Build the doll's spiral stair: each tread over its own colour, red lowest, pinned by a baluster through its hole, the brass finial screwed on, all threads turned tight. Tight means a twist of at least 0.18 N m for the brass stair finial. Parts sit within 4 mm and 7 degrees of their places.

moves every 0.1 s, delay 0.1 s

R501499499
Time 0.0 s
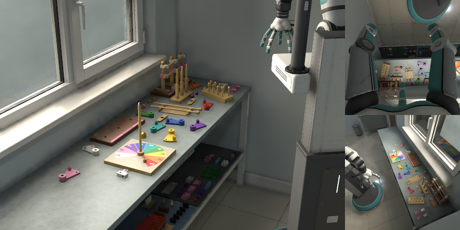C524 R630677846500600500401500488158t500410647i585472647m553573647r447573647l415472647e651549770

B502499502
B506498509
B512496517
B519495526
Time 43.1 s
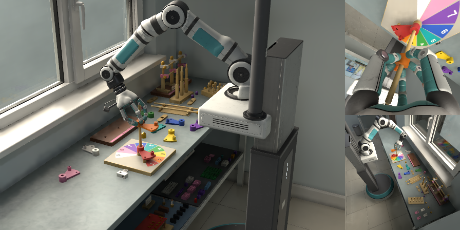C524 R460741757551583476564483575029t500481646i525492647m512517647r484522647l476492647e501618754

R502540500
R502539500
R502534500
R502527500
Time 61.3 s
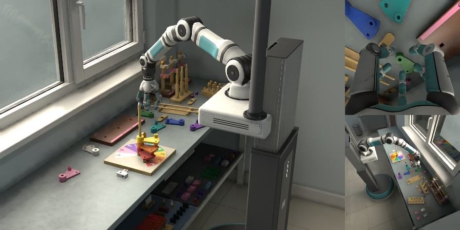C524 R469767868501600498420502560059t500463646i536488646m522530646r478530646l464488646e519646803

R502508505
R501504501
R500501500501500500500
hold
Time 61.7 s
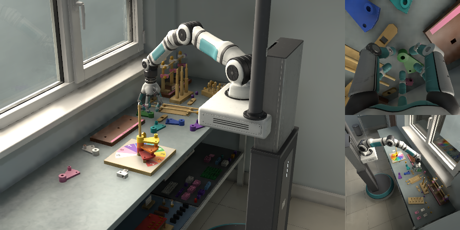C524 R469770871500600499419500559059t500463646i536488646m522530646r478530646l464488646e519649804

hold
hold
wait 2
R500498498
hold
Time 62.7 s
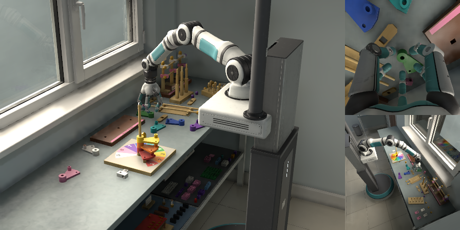C524 R469770871500600500419500559058t500463646i536488646m522530646r478530646l464488646e519649804

R501512499t500509500i491503500m494492500r506493500l509503500
R500515499t500510500i490504500m494491500r506491500l510503500
R500513499t500511500i489504500m493490500r507491500l511504500
R501509499t500511500i489504500m493490500r507491500l511504500
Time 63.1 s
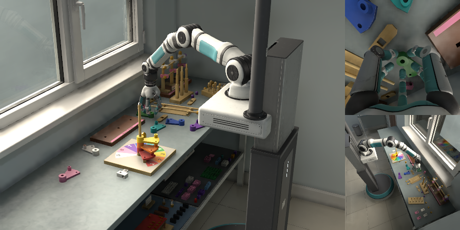C524 R469776871500600499419501558038t500473646i527491646m516522647r484522647l474492647e519654805

R501504500t500503500i496501500m499498500r502497500l503501500
R501501499500499500500t500503498i496501498m497496497r503495497l505501497
Rt500506495i493502495m494492493r505492494l508503494
Rt500508495i491503494m493490493r506491494l510503494
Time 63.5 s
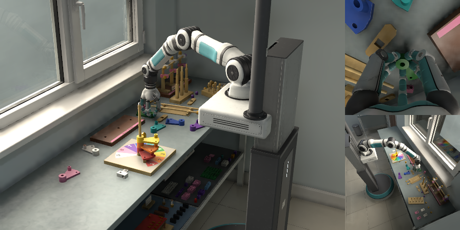C524 R469778871500600500418500557028t500478646i520493646m513517646r488518646l480493646e518655805

Ri493503496m494491495r505491495
R500497500t500507497m494492496l509503496
R500491499501501501500
R501482497501503501500
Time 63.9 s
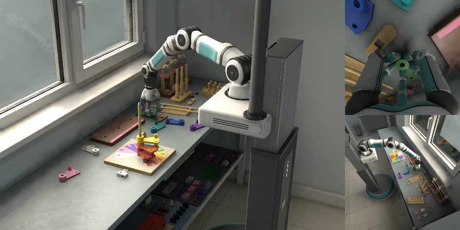C524 R469778871500600500418500558026t500478646i519493645m512517646r488517646l480493645e519654805

R502473488500508500500
R503467479500513500500
R504466475500516500500
R504468474499517500500
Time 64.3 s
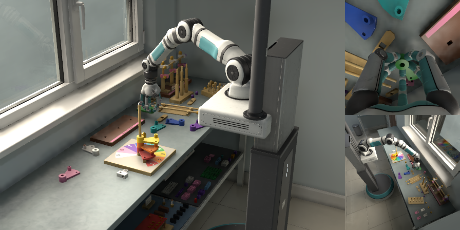C524 R469766865499600501427499569026t500478646i519493645m512517646r488517646l480493646e520638800

R503472475499518500500
R503474476500518500500
R503475477500518499500
R504476478499518500500
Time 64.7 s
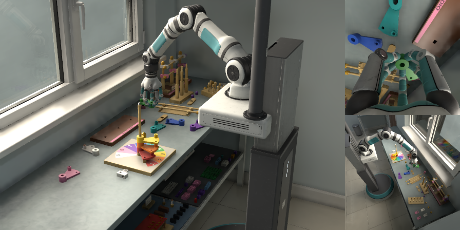C524 R471754854499600501449499586026t500478646i519493645m512517646r488517646l480493646e522624793

R504478478499517500500t500508496i494503497r504491495
R503478479500517500500
R503479479500518500500
R503479479499518500500
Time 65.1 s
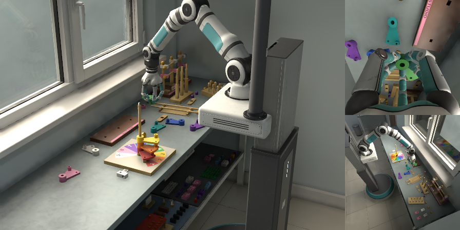C524 R472745845500600501473499596026t500478646i519494645m512517646r488517645l480493646e524614786

R503480480499518500500
R503480480500518500500
R504480480500518500500
R504480480499518500500
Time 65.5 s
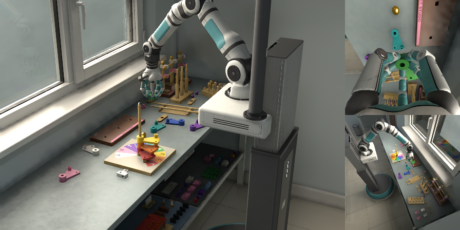C524 R473737837500600500497500600026t500478645i519494645m512517646r488517645l480493646e527607781

R503480479499517500500
R503480479500517500500i494502497m495491495r504491495
R503480479500518500500
R503480478499518500500
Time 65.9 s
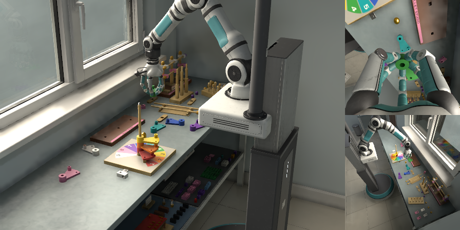C524 R474728827499600501528500596026t500478646i519493645m512517646r488517645l480493646e532598772

R503480478499518500500
R504479477500518500500
R504478475500518499500
R505478474500518499500
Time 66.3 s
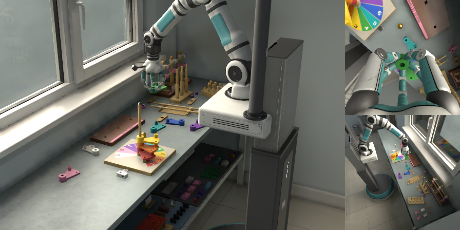C524 R475719817500600500553500585026t500478646i519493645m512517646r488517645l480493646e537592764

R504477472500517500500
R505476470499517500500
R505475467499517500500
R505476465500515500500
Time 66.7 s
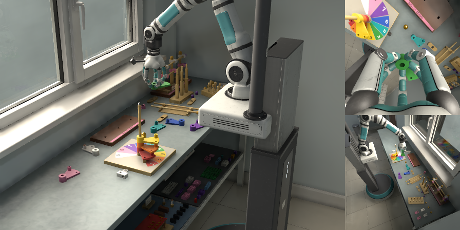C524 R477709804500600500573500568026t500478646i519493645m512517646r488517645l480493646e545586754

R505481468500511500500
R505487473499508500500
R503493482i495502497r503490495
R502497489499502500500
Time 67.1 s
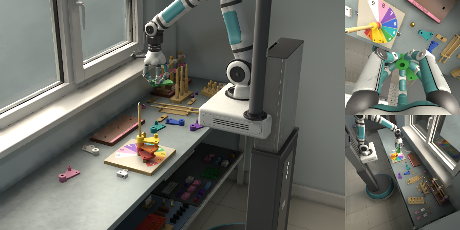C524 R479702791500600500583500556026t500478646i519493645m512517646r488517645l480493646e552583747

hold
R502499499500500500500
hold
hold
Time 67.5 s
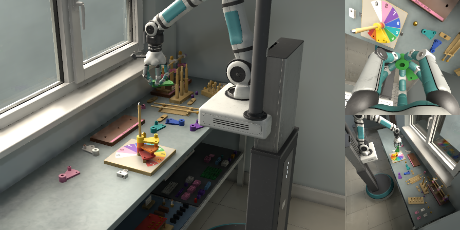C524 R479702789500600500584500555026t500478646i519493645m512516646r487517645l480493646e552583746

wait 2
R501500501
R502500502
hold
Ri495502498
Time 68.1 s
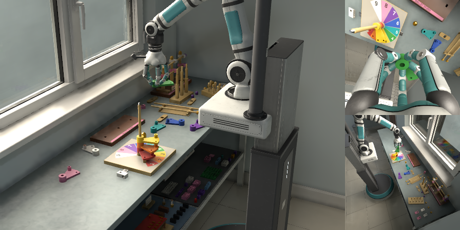C524 R479702789500600500584500555026t500478646i519493645m512516646r487517645l480493646e552583746

R501499500
hold
B500503500
B500513500
B499528500
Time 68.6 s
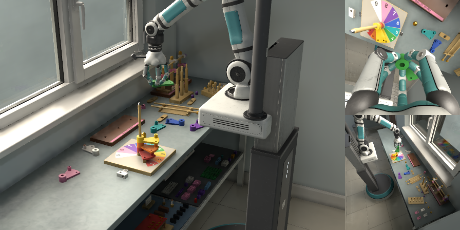C524 R478702788500600500583500555026t500478646i519493645m512516646r487517645l480493646e551583744

B499541500
B499549500
B499552500
B499549500
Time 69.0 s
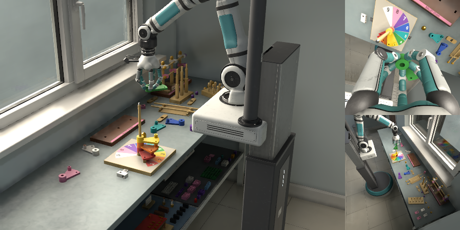C524 R469702769500600500583500555026t500478646i519493645m512516646r487517645l480493646e543583726

B500541500
B500529500
B500514500
hold
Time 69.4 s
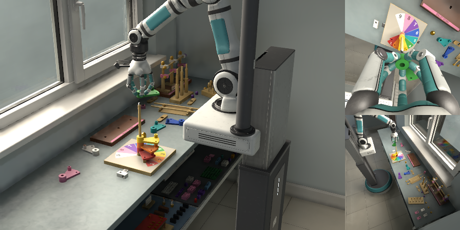C524 R463702756500600500584500555026t500478646i519493645m512516646r487517645l480493646e536583714

hold
hold
hold
hold
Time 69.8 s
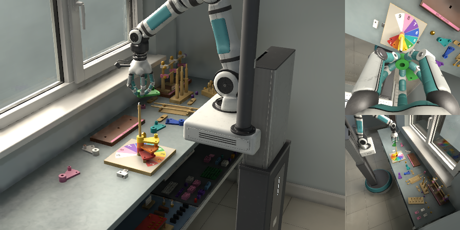C524 R463702758500600500584500555026t500478646i519493645m512516646r487517645l480493646e537583715

hold
hold
hold
hold
Rt500509495i496501498m496491495l509504495
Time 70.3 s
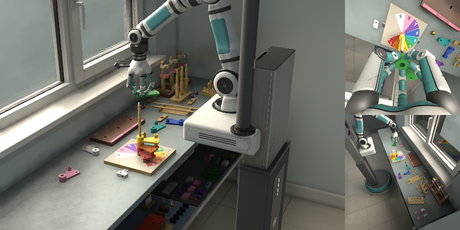C524 R463702757500600500583500555026t500478646i519493645m512516646r487517645l480493646e537583715

hold
hold
R499505500
R497511499499501500500
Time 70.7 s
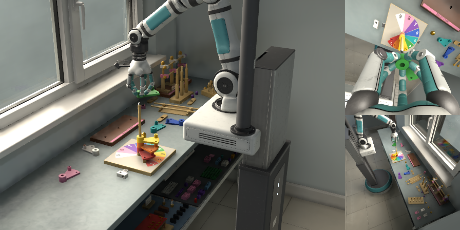C524 R463703757500600500583500555026t500478645i520493645m513516646r488517645l480493645e536583715

R498514499
R499514500
R500512500
R501509500
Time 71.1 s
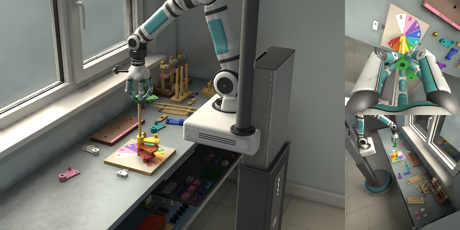C524 R461709757500600499584500554026t500478645i520493645m513516646r488517645l480493645e532584717

R502508500
R502508501
R502510501
R501511500
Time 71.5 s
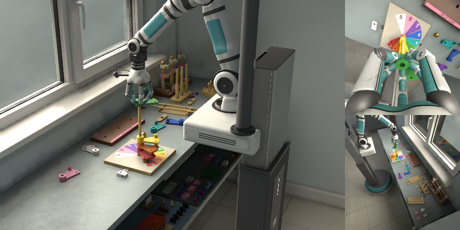C524 R462713757500600499584500554026t500478645i520493645m513516646r488517645l480493645e530585719

R501510500
R501507500
Rt500509496i495503498m495491495l509503496
R502500500
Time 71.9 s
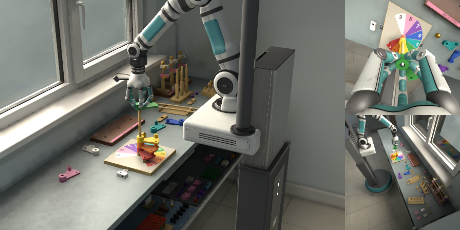C524 R462717757500600499584500554026t500478645i520493645m513516646r488517645l480493645e528586720

hold
hold
Rt500497499m501502500r499502500
Rl506502497
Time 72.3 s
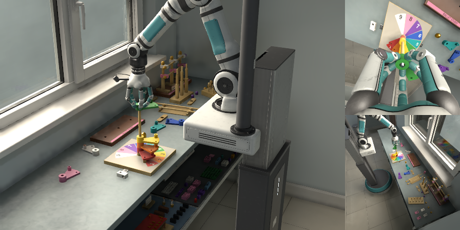C524 R462717757500600499584500554027t500478645i520493645m513517646r488518645l480493645e528586720

Rt500497499i495502498m502502500r498502500
Rt500496500m502502500r498501500
Rt500495501m502501500r498502500
Rt500494501m502502500
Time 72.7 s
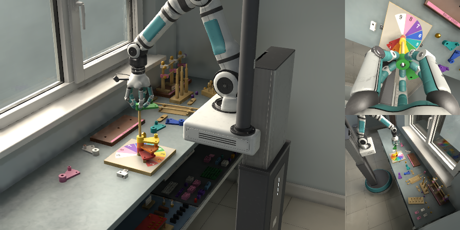C524 R462717757500600499584500554035t500473645i520494646m515520646r485520645l481493645e528586720

Rt500494501r499502500
hold
hold
hold
R501503501501501498500
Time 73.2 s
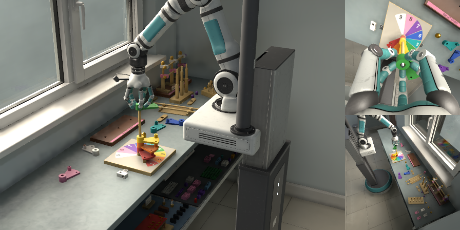C524 R462717757500600499584500554042t500467646i520494646m517521646r484522645l481493645e528586720

R501506500503500496500
R500509499505499493500
R500510499507499490500
R500511499508499487500
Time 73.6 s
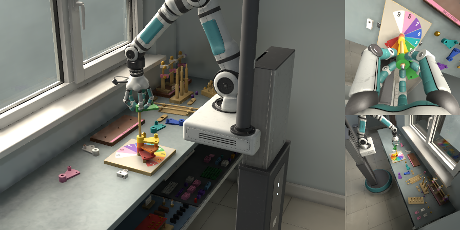C524 R461720757508600505583490554042t500467646i520494646m517521646r484522645l481493645e522589720

R499512499509499486500
R499513499509500486500
R499512499510500486500
R500512499510499486500
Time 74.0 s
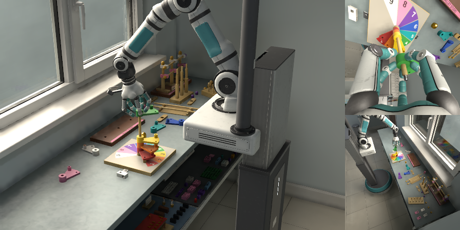C524 R461725757529594518578466552042t500467646i520494646m517521646r484522645l481493645e509595720

R500514499509499487500
R500520500506500491500
R501527500503500495500
R502532500502500498500
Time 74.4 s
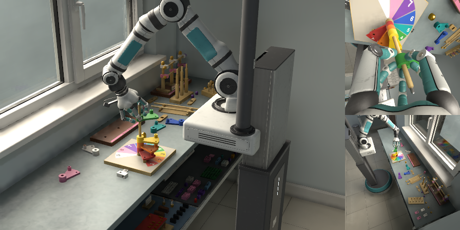C524 R461733756544585528571448547042t500467646i520494645m517521646r484522645l481493645e497604720

R502534501
R502530501
R502523501
R502516500
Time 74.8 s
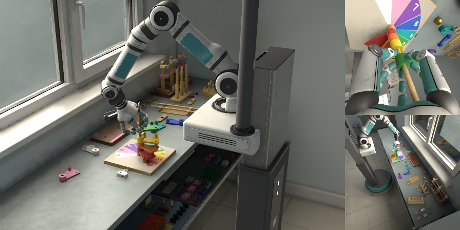C524 R461747756545584530570446547042t500467646i520494645m517521646r484522645l481493645e490612722

R502510501
R502504501
hold
hold
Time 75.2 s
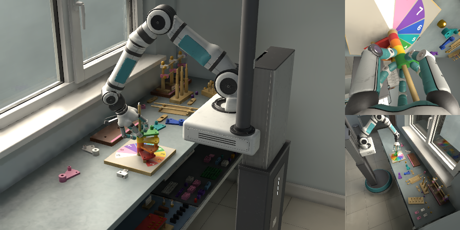C524 R461750756545584530570446547043t500467646i520495646m517522646r484522645l481494645e489613722

R502500501i496501499m501502500r499501500l504501499
Ri499500500m500501500l501500500
Ri501500500r500501500l499500500
Rt500499500
Rt500498500i501500500m501500500r500501500l499500500
Rt500498500i501500500m501501500r499501500l499500500
Rt500496500i503499500m502503500r498503500l497499500
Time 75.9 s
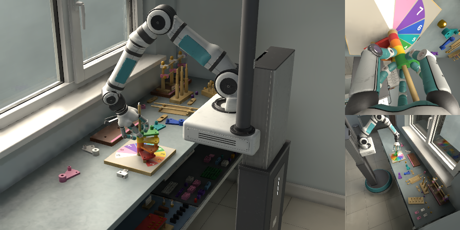C524 R461751757545584529570446547044t500466646i521494646m517522646r484523645l479493645e489614722

R501498500t500495500i508497500m504507500r495506500l491497500
R501491500i511496501r495506501l488496501
R500484500t500498501i511496501m503505501l489496501
R494479496t500500501
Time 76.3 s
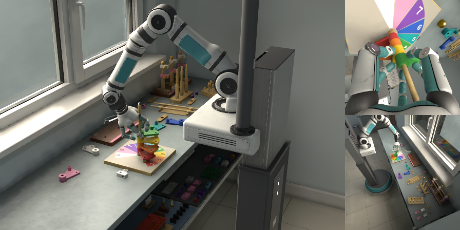C524 R461748757545585529570447547057t500460646i530491646m521528646r480528646l470490646e490611722

R488477491t500502500i504498500
R483478488t500502500r499501500l498499500
R480480487499499500500
R475480489497496500500m500501500
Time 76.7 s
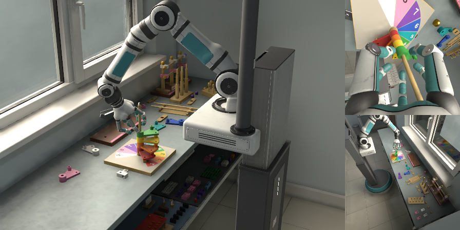C524 R455739752544585529570447547058t500462646i535489647m522530647r478530646l465488646e492609718

R471481495494493500500
R474489515493493502500
R481498536494494503500
R492506547494494505500
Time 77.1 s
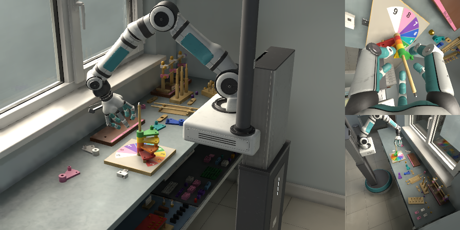C524 R443733755541588526566452557059t500462647i536489647m522530647r478530646l464488646e491611721

R502512549493494506500
R509515549493493506500
R513516548493492506500
R517517546492491507500
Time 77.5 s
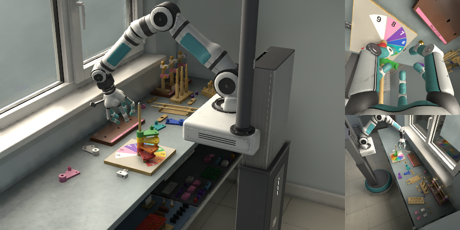C524 R443739776531593520563464568059t500462647i536489647m522530647r478530646l464488646e493613733

R520518545492491507500
R522518544493491507500
R523519543494491507500
R526520541494491507500
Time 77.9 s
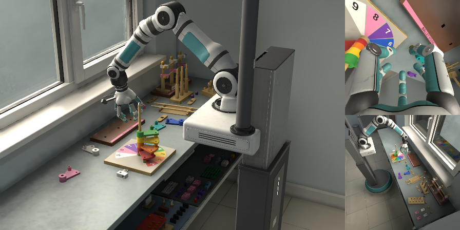C524 R451747795520597512556479580059t500462647i536489647m522530647r478530646l464488646e499616746

R527520540494491507500
R528521539494491507500
R529522537495492507500
R529522532496494506500
